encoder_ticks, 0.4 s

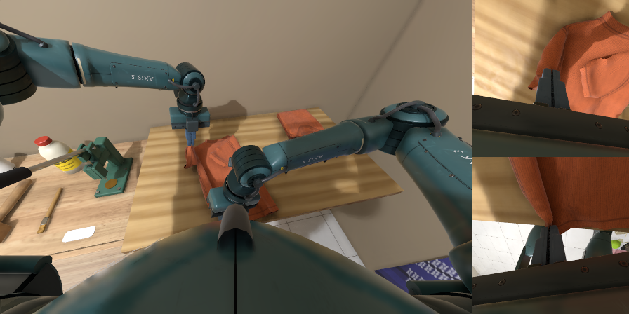R joints 83 21 -100 125 -101 66 -96, 264 32 843, -10 29 -95, 34 -89 -30, 2. L joints 108 23 -120 85 -75 80 -104, 505 155 898, -4 19 -98, 35 -92 -19, 1. Torso joints 345. Base. Head 0 49. Camera 107 0 1270, 66 0 -75, 0 -100 0
2991,2282,910,3465,898,2798,957,2,3272,2310,687,3012,1192,2961,860,1,345,0,0,2048,2047,2602

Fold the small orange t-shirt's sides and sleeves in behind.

2963,2361,924,3482,910,2735,884,0,3268,2213,691,2932,1197,3009,890,0,345,0,0,2048,2047,2603
